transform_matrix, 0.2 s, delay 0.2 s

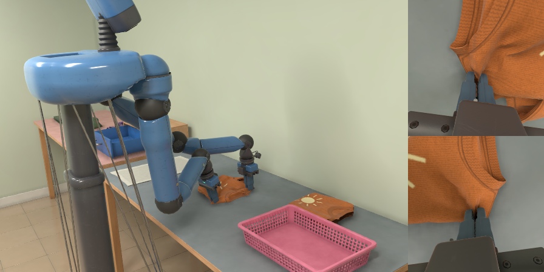R 436 6 18, 28 4 -96, 15 -99 0, 6. L 642 16 18, 6 1 -100, -8 100 0, 7. Base. Camera -467 -1427 759, 50 83 -25, 85 -53 -6
right matrix: 0.950 0.146 0.278 0.436 0.141 -0.989 0.036 0.006 0.280 0.005 -0.960 0.018; gripper: 0.006
left matrix: -0.995 -0.077 0.063 0.642 -0.077 0.997 0.006 0.016 -0.063 0.001 -0.998 0.018; gripper: 0.007
base: 0.000 0.000 0.000

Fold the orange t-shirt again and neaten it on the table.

right matrix: 0.950 0.146 0.274 0.437 0.142 -0.989 0.037 0.008 0.277 0.004 -0.961 0.014; gripper: 0.001
left matrix: -0.995 -0.078 0.059 0.642 -0.078 0.997 0.008 0.020 -0.059 0.003 -0.998 0.013; gripper: 0.006
